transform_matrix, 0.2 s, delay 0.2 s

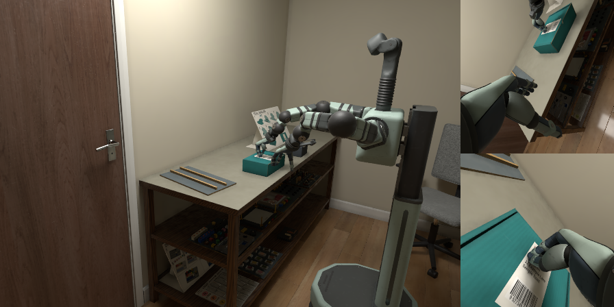R 667 -89 866, 0 0 -100, 100 -7 0, 0, tips 11 35 104, 17 39 104, 3 41 104, -10 42 102. L 406 253 947, -1 0 -100, -90 43 1, 81, tips 12 11 103, 18 -89 104, 3 -89 105, -11 -90 102. Base. Camera -21 1562 1413, 45 -84 -29, -88 -48 2
right matrix: 0.068 0.998 -0.001 0.667 0.998 -0.068 0.000 -0.089 0.000 -0.001 -1.000 0.866; gripper: 0.000; thumb: 0.011 0.035 0.104; index: 0.017 0.039 0.104; middle: 0.003 0.041 0.104; ring: -0.010 0.042 0.102
left matrix: -0.427 -0.904 -0.009 0.406 -0.904 0.427 -0.002 0.253 0.006 0.008 -1.000 0.947; gripper: 0.081; thumb: 0.012 0.011 0.103; index: 0.018 -0.089 0.104; middle: 0.003 -0.089 0.105; ring: -0.011 -0.090 0.102
base: 0.000 0.000 0.000

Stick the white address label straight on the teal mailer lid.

right matrix: 0.068 0.998 0.003 0.693 0.998 -0.068 -0.003 -0.114 -0.002 0.003 -1.000 0.860; thumb: 0.014 0.045 0.100; index: 0.018 0.035 0.102; middle: 0.004 0.039 0.103; ring: -0.010 0.043 0.102
left matrix: -0.427 -0.904 -0.012 0.408 -0.904 0.427 -0.002 0.253 0.006 0.010 -1.000 0.946; thumb: 0.013 0.011 0.103; index: 0.018 -0.088 0.104; ring: -0.011 -0.090 0.103
